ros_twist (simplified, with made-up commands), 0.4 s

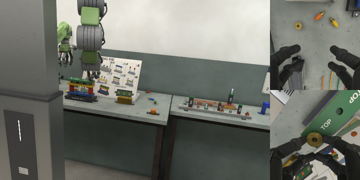R 394 -82 153, 0 0 -100, 72 70 0, 25, tips 19 -21 146, 18 20 146, -18 6 141, -18 -6 141. L 546 201 186, 0 0 -100, -100 1 0, 56, tips 18 36 146, 18 -36 146, -18 -36 146, -18 35 146. Base. Camera -844 -605 499, 94 18 -30, 22 -97 7

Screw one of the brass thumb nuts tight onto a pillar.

right_twist: {linear: {x: -0.035, y: -0.011, z: 0.000}, angular: {x: 0.01, y: -0.02, z: -2.12}}
right_gripper: {position: 0.010}
right_thumb: {thumb_x: 0.000, thumb_y: 0.000, thumb_z: 0.000}
right_index: {index_x: 0.000, index_y: 0.000, index_z: 0.000}
right_middle: {middle_x: 0.000, middle_y: 0.000, middle_z: 0.000}
right_ring: {ring_x: 0.000, ring_y: 0.000, ring_z: 0.000}
left_twist: {linear: {x: 0.000, y: -0.001, z: 0.000}, angular: {x: 0.00, y: 0.00, z: 0.00}}
left_gripper: {position: 0.056}
left_thumb: {thumb_x: 0.000, thumb_y: 0.000, thumb_z: 0.000}
left_index: {index_x: 0.000, index_y: 0.000, index_z: 0.000}
left_middle: {middle_x: 0.000, middle_y: 0.000, middle_z: 0.000}
left_ring: {ring_x: 0.000, ring_y: 0.000, ring_z: 0.000}
cmd_vel: {linear: {x: 0.000, y: 0.000}, angular: {z: 0.000}}
